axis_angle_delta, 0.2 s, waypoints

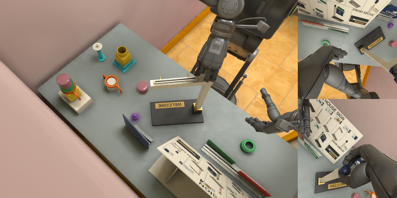R 401 43 1170, -2 8 -100, 98 18 -1, 25, tips 15 25 124, 24 64 125, 6 65 126, -10 40 66, -22 39 60. L 422 217 1165, -55 -70 -44, -45 -20 87, 96, tips 15 12 123, 21 -106 124, 4 -106 125, -13 -107 122, -28 -104 102. Base. Camera 852 111 1826, -34 -26 -90, -59 80 0

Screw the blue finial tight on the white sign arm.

right position: 0.0 0.0 0.0; gripper: 2.4; thumb: 0.0 -0.1 0.0; index: 0.0 -0.5 0.0; middle: 0.0 0.1 -0.1; ring: 0.0 0.0 0.0; little: 0.0 0.0 0.0
left position: 0.0 0.0 0.0; rotation: 0.19 0.94 0.29 0.1
base: 0.0 0.0 0.0
